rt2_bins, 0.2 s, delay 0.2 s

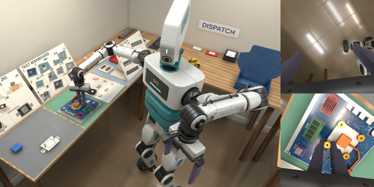R 430 -438 54, 0 0 -100, 80 -60 0, 16. L 362 447 415, 0 0 -100, 0 -100 0, 128. Base. Camera 767 748 1146, -44 -63 -64, -84 54 5

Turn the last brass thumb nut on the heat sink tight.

0 128 128 128 128 128 126 194 128 128 128 128 128 128 0 128 128 128
